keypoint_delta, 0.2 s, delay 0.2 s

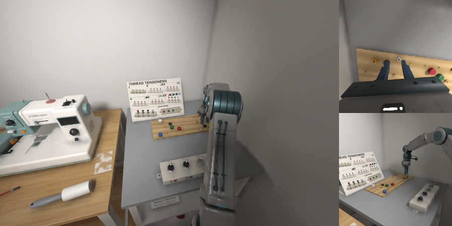R 237 549 684, -1 100 0, -90 -1 -44, 34. Base. Camera 633, 0 57 82, 100 0 0

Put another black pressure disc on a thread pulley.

R521533539497499508503499497 B500500500
